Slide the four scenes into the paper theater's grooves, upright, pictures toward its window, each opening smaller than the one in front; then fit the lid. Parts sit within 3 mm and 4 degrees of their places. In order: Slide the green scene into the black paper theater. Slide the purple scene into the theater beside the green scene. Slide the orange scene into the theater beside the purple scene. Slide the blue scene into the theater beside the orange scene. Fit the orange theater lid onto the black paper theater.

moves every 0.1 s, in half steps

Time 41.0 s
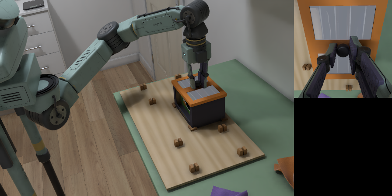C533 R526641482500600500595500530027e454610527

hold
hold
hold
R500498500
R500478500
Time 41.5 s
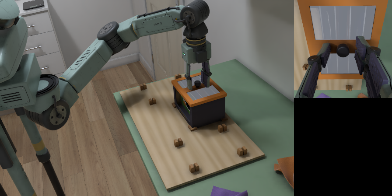C533 R526641482500600500595500530046e454610527

R498454498e499474486
R487432495e494462483
R471426490e489460486
R458444486e482470500
R452468486e477482509
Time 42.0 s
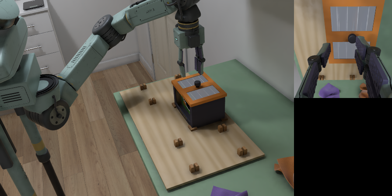C533 R519625480501600500595499530046e451603525

R459484488e480492512
R471492490e487494507
R487496495
hold
hold
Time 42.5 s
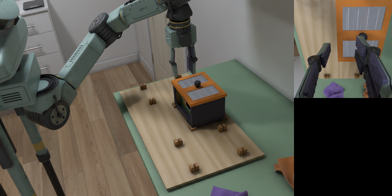C533 R514624478500600500595500530046e448601527

hold
hold
hold
hold
hold
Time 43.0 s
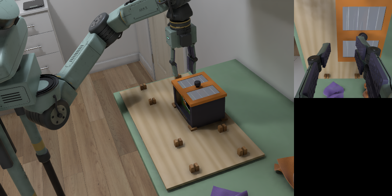C533 R514624478500600500595500530046e448601526

hold
hold
hold
hold
hold
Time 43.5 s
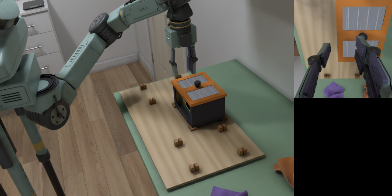C533 R514624478500600500595500530046e448601526

done
